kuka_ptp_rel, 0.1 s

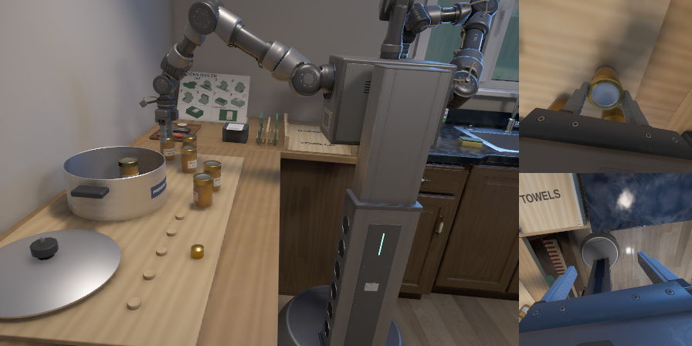R joints 139 28 -97 132 -71 43 -161, 353 -160 334, 0 0 -100, 0 -100 0, 110. L joints -13 123 -56 92 -19 31 -1, 227 756 102, 0 0 -100, 99 -16 0, 58. Torso joints 748. Base. Camera -1102 469 508, 93 -6 -37, -4 -100 7

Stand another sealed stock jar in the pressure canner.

R: PTP_REL {A1 -0.02, A2 0.15, A3 -0.03, A4 0.08, A5 -0.01, A6 -0.04, A7 -0.07}
L: PTP_REL {A1 0.17, A2 1.60, A3 -0.72, A4 0.54, A5 0.88, A6 1.02, A7 0.52}
L: GRIP(46.1)
